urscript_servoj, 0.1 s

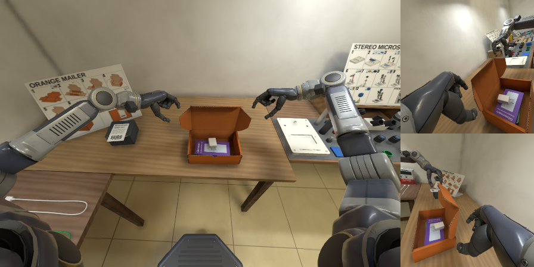R joints 44 74 -52 45 110 -90 -43, 591 -259 969, -18 51 -84, 66 70 29, 35, tips 15 12 125, 15 81 126, 6 43 74, -10 40 66, -21 39 59. L joints 56 81 -83 91 112 -39 -15, 559 110 985, 11 -49 -86, -72 56 -41, 34, tips 15 -13 124, 15 -81 125, 6 -43 74, -10 -41 66, -21 -39 60. Torso joints 500. Base. Head 0 48. Camera 113 0 1359, 67 0 -75, 0 -100 0
servoj([0.7698, 1.2921, -0.9058, 0.7804, 1.9256, -1.5715, -0.7532]) # right
rq_move(163) # right
set_thumb([0.015, 0.012, 0.125]) # right
set_index([0.015, 0.081, 0.126]) # right
set_middle([0.006, 0.043, 0.074]) # right
set_ring([-0.010, 0.040, 0.066]) # right
set_little([-0.021, 0.039, 0.059]) # right
servoj([0.9850, 1.4224, -1.4463, 1.5935, 1.9591, -0.6820, -0.2661]) # left
rq_move(165) # left
set_thumb([0.015, -0.013, 0.124]) # left
set_index([0.015, -0.081, 0.125]) # left
set_middle([0.006, -0.043, 0.074]) # left
set_ring([-0.010, -0.041, 0.066]) # left
set_little([-0.021, -0.039, 0.060]) # left
set_torso([0.500])
set_base([0.000, 0.000, 0.0000])
set_head([-0.0013, 0.8382])

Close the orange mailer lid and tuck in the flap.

set_index([0.015, 0.080, 0.126]) # right
set_little([-0.020, 0.039, 0.059]) # right
servoj([0.8770, 1.3810, -1.3634, 1.3408, 2.1119, -0.9391, -0.4548]) # left
set_middle([0.006, -0.043, 0.073]) # left
set_ring([-0.010, -0.041, 0.065]) # left
set_base([0.000, 0.000, -0.0005])
set_head([0.0009, 0.8390])
